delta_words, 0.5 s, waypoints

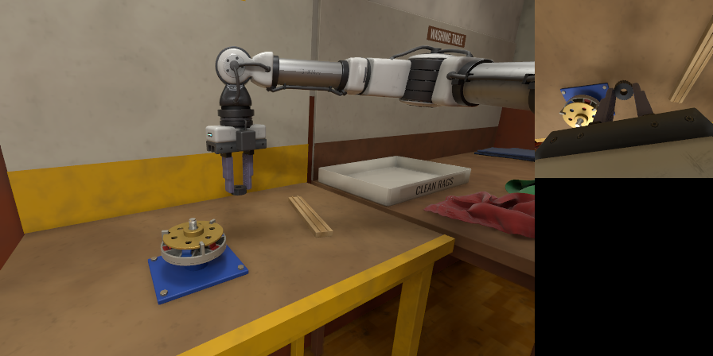R -60 155 516, 0 100 1, 81 0 58, 31. Base. Camera 265, 0 26 96, 100 0 0

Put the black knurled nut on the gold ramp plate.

R left 50 up 9 near 104 ccw 19 close 4 B500500500
